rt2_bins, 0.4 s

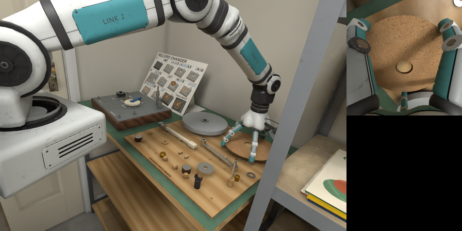R 632 -367 31, 0 0 -100, 5 100 0, 158, tips 0 -104 138, 99 -32 138, 61 83 139, -60 83 138, -98 -32 138. Base. Camera -111 -416 436, 81 43 -41, 50 -86 8

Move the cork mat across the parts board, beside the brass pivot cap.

0 156 134 144 125 142 125 0 128 128 128 128 128 128 128 128 128 128 128 128 128 128 128 128 128 128
